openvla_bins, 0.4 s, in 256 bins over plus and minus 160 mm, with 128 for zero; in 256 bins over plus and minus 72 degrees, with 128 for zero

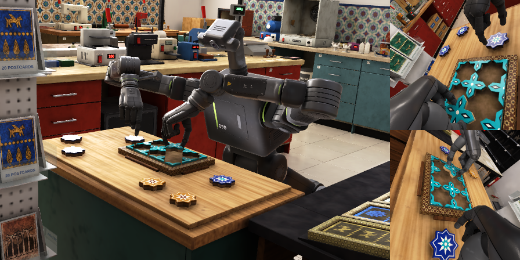R -202 -4 1634, -7 96 26, 25 26 -93, 43, tips 15 7 125, 15 86 126, 6 43 74, -10 40 66, -21 39 60. L -62 42 1456, -7 96 26, 100 7 2, 17, tips 15 -24 124, 15 -67 126, 6 -45 62, -10 -42 56, -22 -42 51. Base. Camera 489, 7 -96 -26

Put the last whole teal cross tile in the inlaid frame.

128 131 128 128 128 128 114 128 128 128 128 128 128 128 128 128 128 128 128 128 128 128 128 131 129 128 128 128 5 128 128 128 128 128 128 128 128 128 128 128 128 128 128 128 128 128 128
